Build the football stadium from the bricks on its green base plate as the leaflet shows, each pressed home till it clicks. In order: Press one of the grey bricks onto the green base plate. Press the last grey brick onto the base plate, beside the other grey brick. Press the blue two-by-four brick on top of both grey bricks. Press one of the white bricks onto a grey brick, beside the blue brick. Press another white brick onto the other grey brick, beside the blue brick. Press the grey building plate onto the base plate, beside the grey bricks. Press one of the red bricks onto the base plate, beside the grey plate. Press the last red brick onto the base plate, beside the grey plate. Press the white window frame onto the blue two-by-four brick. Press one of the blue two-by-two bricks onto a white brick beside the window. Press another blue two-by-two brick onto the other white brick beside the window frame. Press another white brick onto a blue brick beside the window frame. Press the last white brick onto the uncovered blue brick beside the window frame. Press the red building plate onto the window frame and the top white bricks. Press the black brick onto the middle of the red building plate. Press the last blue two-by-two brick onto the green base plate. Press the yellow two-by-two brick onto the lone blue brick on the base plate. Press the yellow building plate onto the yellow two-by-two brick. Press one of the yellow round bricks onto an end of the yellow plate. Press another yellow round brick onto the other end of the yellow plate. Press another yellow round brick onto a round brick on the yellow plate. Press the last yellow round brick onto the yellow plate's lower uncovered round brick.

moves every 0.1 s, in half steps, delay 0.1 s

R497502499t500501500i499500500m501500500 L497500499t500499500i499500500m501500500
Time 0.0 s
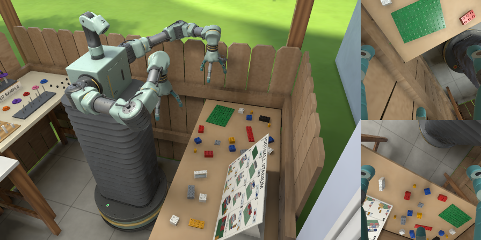C539 R476674488500600500530500595142t500418647i571541647m429541647e457634423 L542682579500600500470500405142t500582647i571459647m429459647e494635630

R500508491500494500500t500509500i492496500m508496500 L496488495500488500500t500491500i492505500m508505500
R504518480500486500500t500512500i490494500m510494500 L493470490500470500500t500488500i490506500m510506500
R510534464500474500500t500511500i491494500m509494500 L490444483500444500500t500489500i490506500m510506500
R514546451500462500500t500508499i491495499m509495499 L484424476500422500500t500492500i491505500m509505500
R519554442500456500500t500506500i491495500m509495500 L471412472502406499500t500494500i490506500m510506500
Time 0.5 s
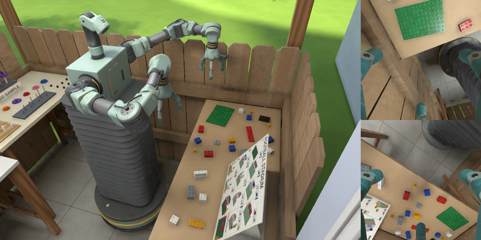C539 R478677484500600500521500598122t500431647i560535647m440535647e455635421 L541677577500600500490500400123t500569647i560465647m440465647e494633629

R520556439502452499500t500505500i491495500m509495500 L453414471502400499500t500495500i490506500m510506500
R520558439501452497500t500506500i490494500m510494500 L434426474502400499500t500495500i490505500m510505500
R520558439499452498500t500507500i490494500m510494500 L421440478500400500500t500493500i490505500m510505500
R521558441499452498500t500508500i490494500m510494500 L409456482500398500500t500492500i490506500m510506500
R522556440500452500500t500508500i490494500m510494500 L401468483500398500500t500492500i490506500m510506500e492494511
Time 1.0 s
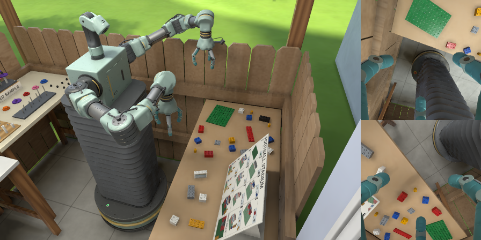C539 R483689471500600500485500599093t500441647i545526647m455526647e448640412 L529660572501600500560500420094t500560647i545474647m455474647e494626627

R522558440500452500500t500508500i496498500m504498500 L397480485500398500500t500491500i490506500m510506500e491496513
R522558439499452498500t500508500i496498500m504498500 L396486486498398501500t500491500i496503500m504503500e490492511
R521558441499452498500t500508500 L405490488499416503500t500492500i495503500m505503500e493492508
R521556441499452498500t500503500i493496499m507496499 L422492491499444503500t500489500
R522556440500452500500t500515497i478487494m522487494 L448496494501472502500t500496499i493504498m507504498
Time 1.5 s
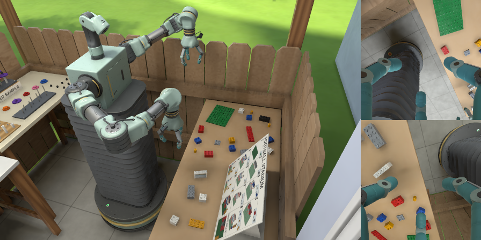C539 R488702458500600500451500587074t500453647i538522647m462522647e442644406 L508655569501600500598499479069t500546647i535480647m465480647e491625631

R522558440500452500500t500504499i496497499m504497499 L472500498t500483496i477513492m523513492
R522558440499452498500t500501500i506503501m494503501 Lt500497499i497502499m503502499
R521558441499452498500 Lt500486498i489506497m511506497
R521556441499452498500 Lt500504502i512493504m488493504
R521556441500452500500
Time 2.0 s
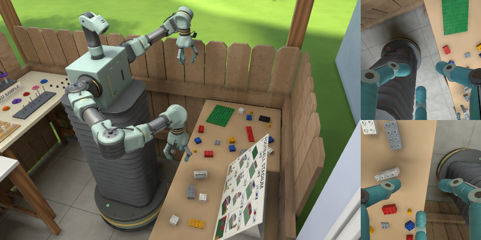C539 R493714445500600500423500564067t500458646i535520646m465520646e438648403 L504655568500600500599500487039t500531645i522488644m478488644e491625631

R522556439499452498500
R522558440499452498500
R521558441499452498500
R521558441500452500500
R521556441499452498500
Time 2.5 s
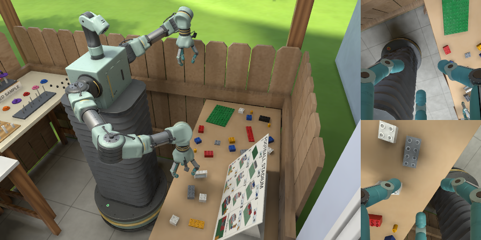C539 R498726432500600500405500532069t500457646i537521647m463521647e436652402 L504655568500600500599500487059t500538647i532481647m468481647e491625631

R521558441500454500500
R518548449499464498500
R513538463
R508522479499492498500
hold
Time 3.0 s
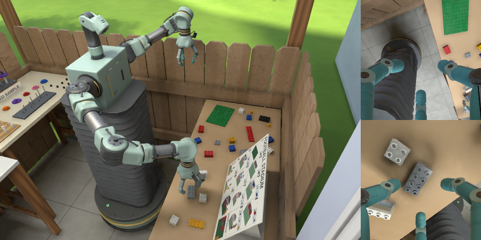C539 R503737421500600500400500506069t500457646i537521647m463521647e437657404 L504655568500600500599500487059t500538647i533481647m467481647e491625631

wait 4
L496502500
R496502502
hold
hold
hold
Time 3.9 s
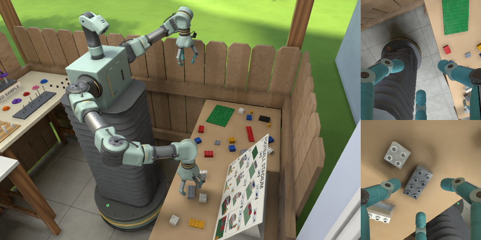C539 R503737421500600500400500506069t500457646i537521647m463521647e437658404 L504655568500600500599500487059t500538647i533481647m467481647e491625631

R497522499t500505500i496498500m504498500
R497542499502500499500t500512500i490494500m510494500
R496554502i490494500m510494500
R498544501t500512500i489494500m511494500 L497502499
R498530501t500502500i496498499m504498499
R498518501t500506498i492496497m508496497
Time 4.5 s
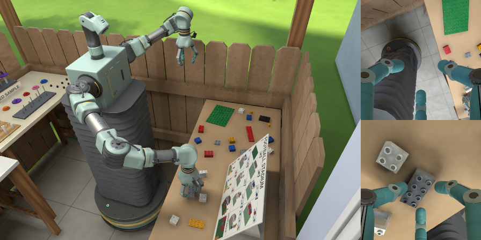C539 R503745421500600501400500506045t500470646i527515647m473515647e438662405 L504655568500600500599500487059t500538647i533481647m467481647e491625631

Ri493495497m507495497
Rt500507498i493495498m507495498
Rt500508498i494495498m506494498
Rt500509498i494494498m506494498
Rt500510497i493493497m507493497
Rt500510497i493492497m507492497
Rt500511496i492491496m508491496
hold
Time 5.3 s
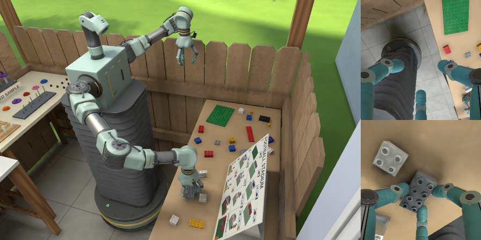C539 R503746421501600501400501506036t500472646i520514645m480514645e438664405 L504655568500600500599500487059t500538647i533481647m467481647e491625631

hold
R497494499
R497484499i494491497m506490497
R497466499
R495458503500498500500
R486470518500484500500
R476492534501466502500i495490496
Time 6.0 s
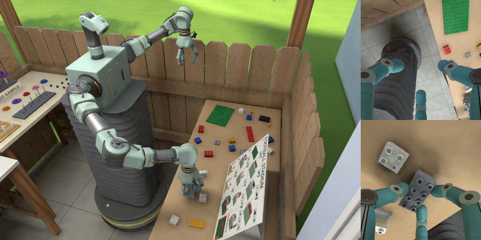C539 R503742421500600501400500506036t500471646i520514645m480513645e437661404 L504655568500600500599500487059t500538647i533481647m467481647e491625631

R463514558501440502500
R453522573503424501500
R445526584503412501500i491494496m509494495
R443526585504410500500
R444526587504410500500
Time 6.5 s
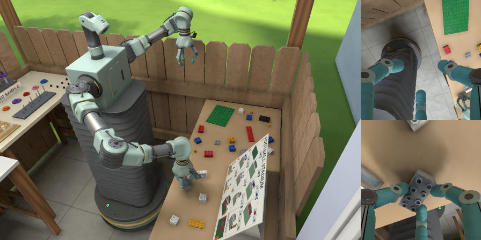C539 R495743433499600501407500464036t500470646i520513645m480513645e436660403 L504655568500600500599500487059t500538647i533481647m467481647e491625631

R444526587504410500500i494492497m502494499
R444526587504410500500i498492498m499493500
R444526587504410498500
R441532586504410500500t500511497i500490498m500492499
R438538588504408500500
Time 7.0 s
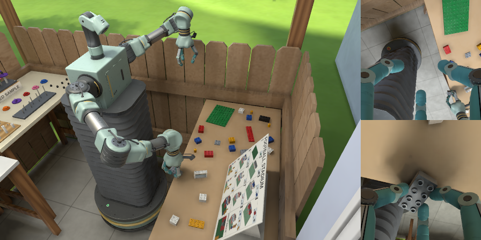C539 R484747451499600503450502413030t500471646i515514643m485513643e438660405 L503655568500600500599500487059t500538647i533481647m467481647e491625631

R444532587506408499500
R444528587505410497500i501491499
R443528585505410497500
R444526582505414497500m499493499
R453522569505436497500 L496502500
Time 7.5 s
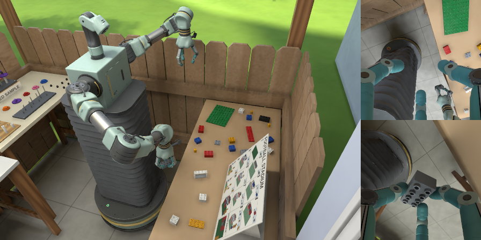C539 R472754470497600505517505402031t500470647i516512644m485512644e446663411 L504655568500600500599500487059t500538647i533481647m467481647e491625631

R465516552504462498500
R479510530
Rt500513495i501491499m498492499
hold
hold
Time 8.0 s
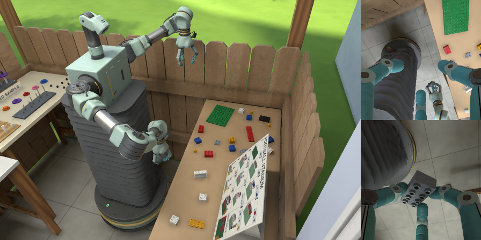C539 R465757481496600506546507411031t500470647i516512644m484512644e451666417 L504655568500600500599500487059t500538647i533481647m467481647e491625631

hold
Ri501491498m497492499
hold
R499502498
hold
hold
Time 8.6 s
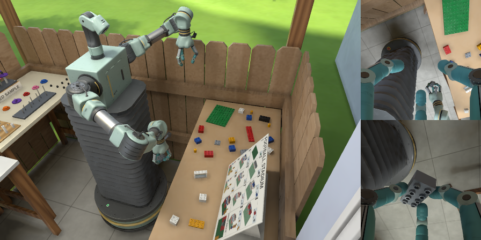C539 R465757481496600506546507411031t500470646i516512644m484512644e451666417 L504655568500600500599500487059t500538647i533481647m467481647e491625631

hold
L497500499
R497492499e505484502 L497492499e501490497
R497478499e505468502 L497476499e501474497
R498458501e505450502 L496458500e501456497
R498442501e502440499 L496442500e500440496
R497440499e502440499 L496440500e500440496
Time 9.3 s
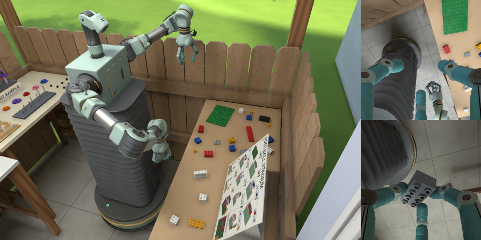C539 R465754481496600506545507411031t500470646i516512644m484512644e451662417 L504651568500600500599500487059t500538647i533481647m467481647e491622631

R497450499e500448500 L497448499e500448496
R497460499t500514495i502491499m496492500e500456500 L496460497e503456496
R497460499e501456502 L498460496e503454496
R497458499e501452502 L497458499e503452496
R497454499e501448502 L497454499e501450497
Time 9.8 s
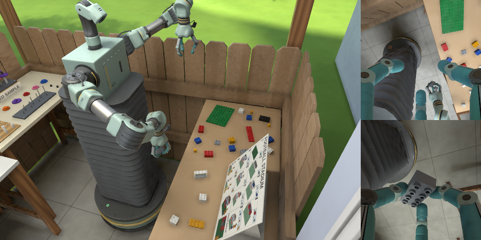C539 R465742481496600506545507411032t500470646i517512644m483512644e451651417 L504640568500600500599500487059t500538647i533481647m467481647e491610631

R497458499i501492498m499492498e501454502 L496458500e502454499
R498472501e499464503 L496472500e504464498
hold
hold
hold
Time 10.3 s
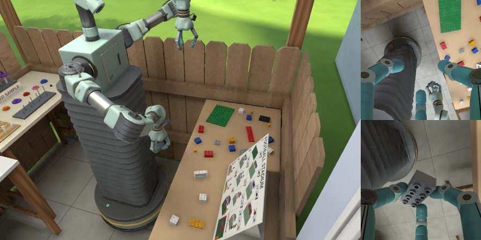C539 R465734481496600506546507411033t500470646i517512644m482512644e451642418 L504632568500600500599500487059t500538647i533481647m467481647e491602631

hold
L496498497
hold
B503501504
B511506517
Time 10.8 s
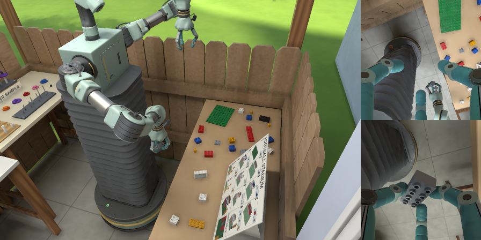C539 R465735481496600506546507411033t500470646i517512644m482512644e451643418 L504632568500600500599500487059t500538647i533481647m467481647e491602631

B522513535
R505502502 B532520553
B539524564
B543527570
B542526568
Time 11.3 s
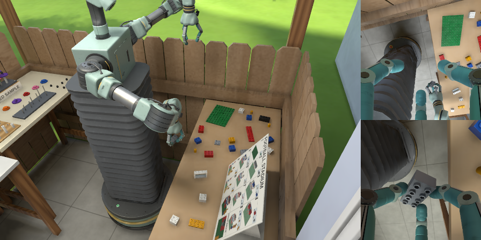C539 R487735496495600506559508419033t500470646i517512644m482512644e478643430 L512632588500600501600500502059t500538647i533481647m467481647e490602646

B537523561
B528517547
B517510529
B508504514
B510503515
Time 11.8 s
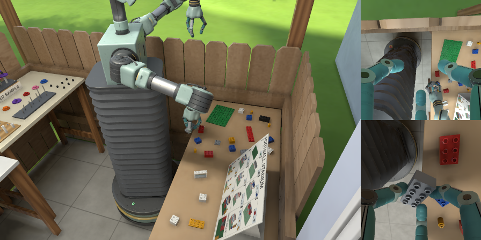C539 R508734518494600504571507430033t500470646i517512644m482512644e514642452 L518632614500600500598500519059t500538647i533481647m467481647e486602668

B520505529
B533508547
B541510559
B546512566
B546513567
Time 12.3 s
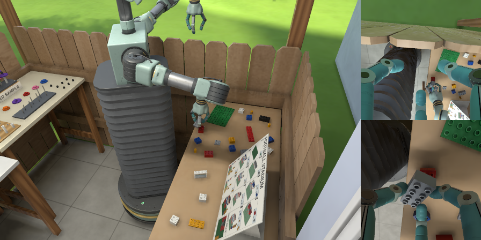C539 R524735532494600504580507440033t500470646i517512644m482512644e535643467 L520632628500600501595500532059t500538647i533481647m467481647e483602677

B543512562
B535509551
B524506537
B512503519
hold
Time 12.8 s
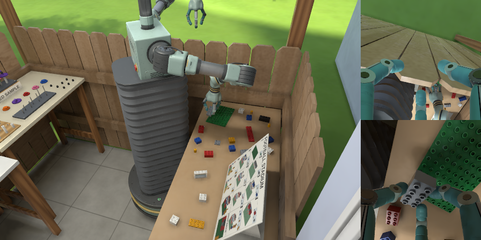C539 R542734557493600503589507455033t500470646i517512644m482512644e567642497 L521632651500600500588500548059t500538647i533481647m467481647e474602693

hold
hold
hold
hold
Ri502492499m500491498
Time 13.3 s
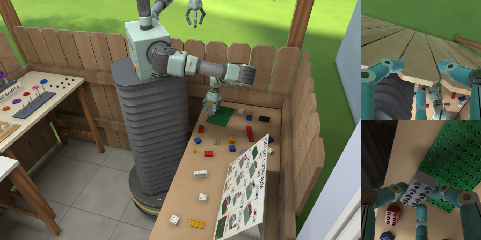C539 R542734557493600503589507455033t500470646i517512644m482512644e568643498 L521632650500600500588500548059t500538647i533481647m467481647e474602694

hold
hold
hold
hold
hold
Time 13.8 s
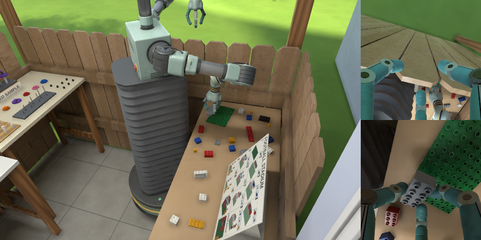C539 R542734557493600503589507456033t500470646i517512644m482512644e568643498 L521632650500600500588500548059t500538647i533481647m467481647e474602694

R497520490
R495536485500502500500
R494548483
R497542488502502499500
R499528494
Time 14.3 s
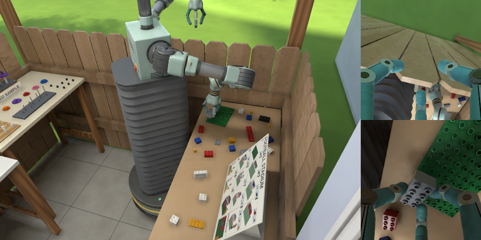C539 R541740555493600503589507455033t500470646i517512644m482512644e567646497 L521632651500600500588500548059t500538647i533481647m467481647e474602694

hold
hold
hold
hold
R496500497487502502500
R496498497477504502500
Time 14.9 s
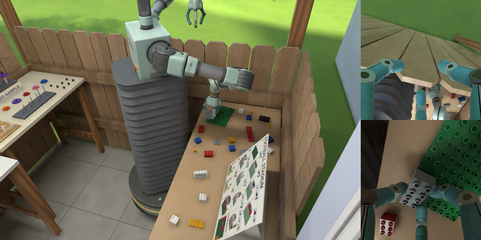C539 R541742555493600503589507454033t500470646i518511644m482512644e567648497 L521632651500600500588500548059t500538647i533481647m467481647e474602694

R496498500467504505500
R496500502465504506500
R496504502465504506500
R498506501467504505500
R497504499477504502500
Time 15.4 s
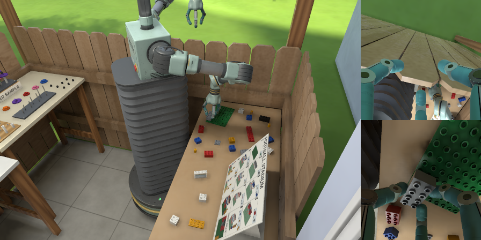C539 R541742554490598482587500451033t500470646i518511644m482512644e568646510 L521632651500600500588500548059t500538647i533481647m467481647e474602694

hold
hold
hold
R499510498501498502500
R499516498
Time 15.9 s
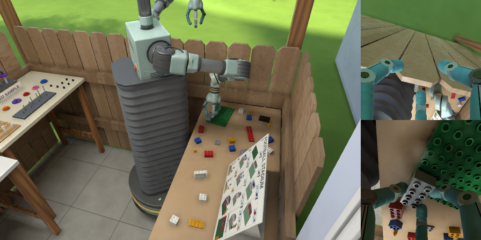C539 R541742554488595472586496450033t500470646i518511644m482512644e567646517 L521632650500600500588500548059t500538647i533481647m467481647e474602694

R499516498499498503500
R499510498
hold
R501504497
R502504499
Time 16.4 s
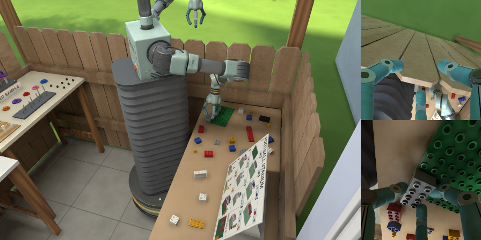C539 R541744554487595472587497451033t500470646i518511644m482512644e567647517 L521632651500600500588500548059t500538647i533481647m467481647e474602694

hold
R501504502
R498504501
R496502500
R495502498
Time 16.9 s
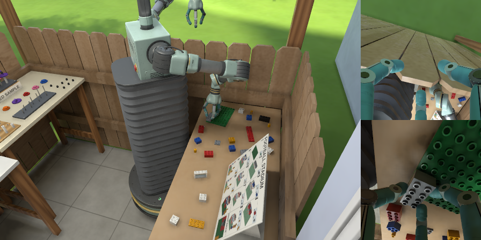C539 R541744555487595472587497451033t500470646i518511644m482512644e567648518 L521632650500600500588500548059t500538647i533481647m467481647e474602694

R494502496
R497504495
hold
R501504497
R501506497
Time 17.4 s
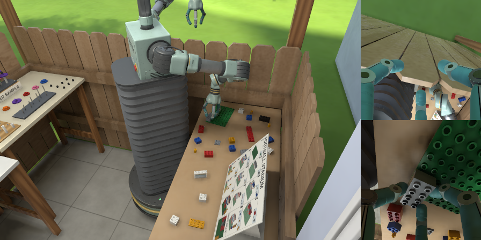C539 R541744555487595472587497451033t500470646i518511644m482512644e567648518 L521632651500600500588500548059t500538647i533481647m467481647e474602694

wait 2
Rt500511496i500496499m501495499
R501504497t500504499i500498500m500498500
R501502497t500499500i501500500m499500500
Rt500498500i502501500m498501500
R498500496t500497500i504501500m497502500
R498498496t500496500i505502500m496503500
R498496496t500494500i511505501m491505501
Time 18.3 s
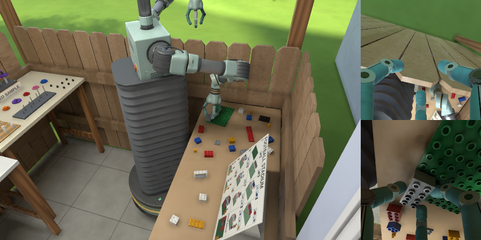C539 R541744555487595472587497451039t500466646i520513644m480513644e567648517 L521632651500600500588500548059t500538647i533481647m467481647e474602694

R499494498t500497500i510505502m491504502
R499490498i508504502m492503502
R499484498502500499500t500501500i505502501
R499480498510500497500
R498478496517500494500m498501500
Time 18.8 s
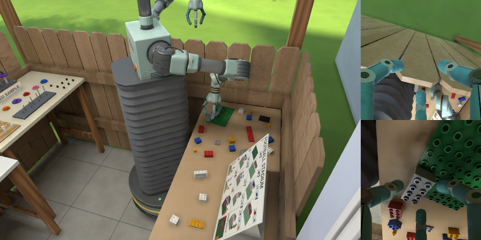C539 R541742555488595472587497451056t500463647i531518646m470518646e567646517 L521632651500600500588500548059t500538647i533481647m467481647e474602694

R496484495525500488500
R493492495531500485500
R489498496534500484500
R489498496533500486500
R492498497523500489500
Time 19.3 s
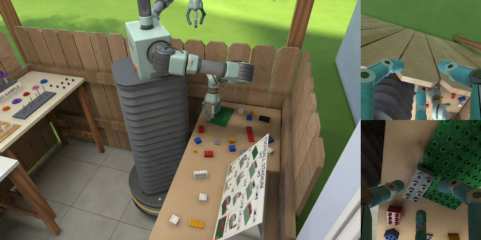C539 R540739555497600492587499450058t500463647i532518646m468519646e568644507 L521632650500600500588500548059t500538647i533481647m467481647e474602694

R495500498513500494500
hold
hold
hold
R496502500t500504500i497498500m503498500
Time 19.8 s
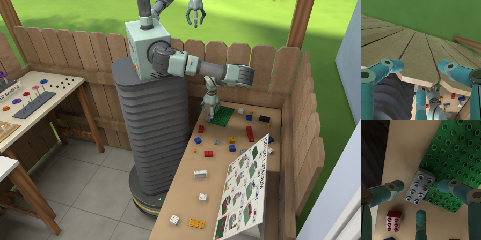C539 R540739555500600500587500450058t500463647i532518646m468519646e568646501 L521632651500600500588500548059t500538647i533481647m467481647e474602694

R491504500t500505500i496498500m504498500
R489504501t500505500i496498500m504498500
Rt500505500i496498500m504498500
Rt500505500i496498500m504498500
Rt500505500i496498500m503498500
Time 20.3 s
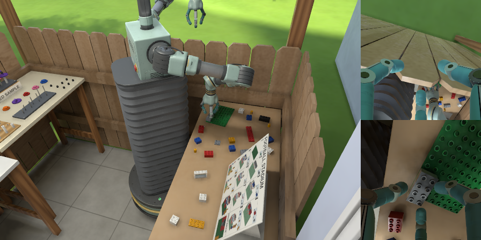C539 R538739556500600500587500450046t500470647i527516646m473516646e568646502 L521632650500600500588500548059t500538647i533481647m467481647e474602694

Rt500505500i496498500m503498500
Rt500505500i496498500m503498500
Rt500505500i496498500m503498500
Rt500505500i496498500m503498500
Rt500505500i496498500m503498500
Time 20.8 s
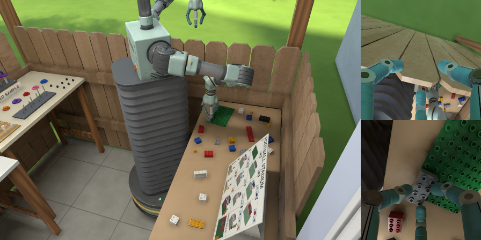C539 R538739556500600500587500450033t500478646i522513646m477513646e568646502 L521632650500600500588500548059t500538647i533481647m467481647e474602694

Rt500505500i496498500m503498500
Rt500505500i496497500m503498500
Rt500505500i496497500m504498500
Rt500505500i496497500m504498500
Rt500505500i496498500m504498500
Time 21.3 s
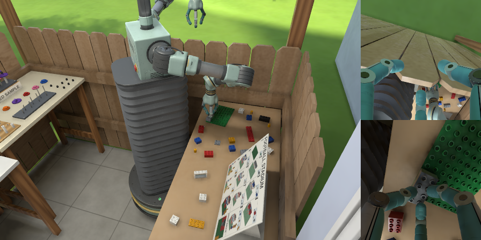C539 R538739556500600500587500450020t500485647i516509646m482511646e568646502 L521632650500600500588500548059t500538647i533481647m467481647e474602694

Rt500504500i496498500m504498500
Rt500503500i496498500m504498500
Ri496497500m504498500
Ri496498500m504497500
R499502498m504497500
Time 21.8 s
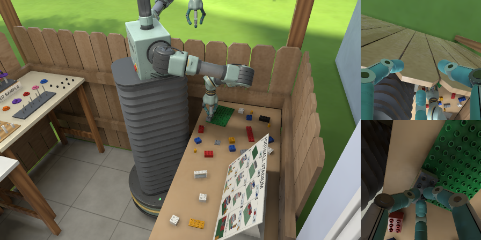C539 R538739556500600500587500450008t500490647i510506647m487508646e568646502 L521632650500600500588500548059t500538647i533481647m467481647e474602694

R499508498m504497500
R499518498t500503499i496497498m503498498
R497524499t500500501i500499500m502499500
R497524499t500499500
R500524496i501500501
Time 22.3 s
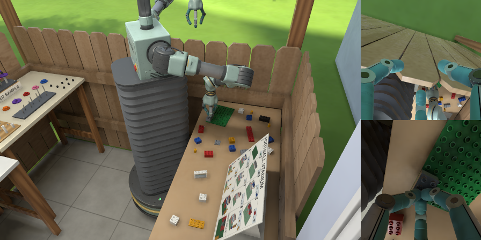C539 R538740556500600500587500450001t500492646i507504646m492505645e567647502 L521632650500600500588500548059t500538647i533481647m467481647e474602694

R500524496t500498501i501501501
R502522495t500497502i502501501m498501502
R502524495498500501500
R502524495i503501501
R502526495t500495503m497500502
